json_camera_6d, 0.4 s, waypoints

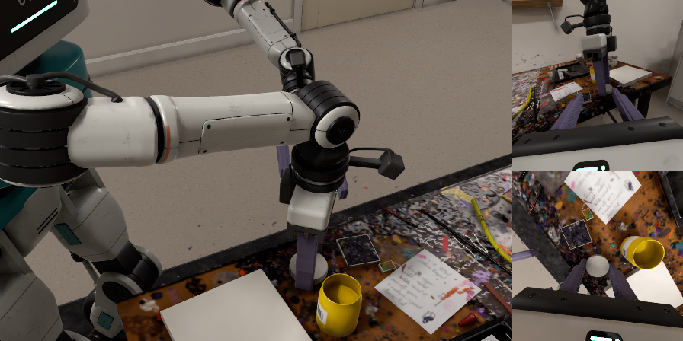R 75 133 800, -1 76 65, -27 63 -73, 53. L 91 29 855, 7 81 -58, -100 4 -6, 70. Camera 636, 1 -76 -65
{"right": {"position": [0.075, 0.133, 0.800], "rotation": [0.962, 0.184, -0.203, -0.274, 0.625, -0.731], "gripper": 0.053}, "left": {"position": [0.091, 0.029, 0.855], "rotation": [0.026, -0.581, -0.814, -0.997, 0.043, -0.063], "gripper": 0.070}}

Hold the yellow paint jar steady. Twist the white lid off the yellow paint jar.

{"right": {"position": [0.076, 0.135, 0.802], "rotation": [0.959, 0.190, -0.210, -0.283, 0.624, -0.729], "gripper": 0.073}, "left": {"position": [0.091, 0.030, 0.855], "rotation": [0.026, -0.579, -0.815, -0.997, 0.048, -0.065], "gripper": 0.070}}
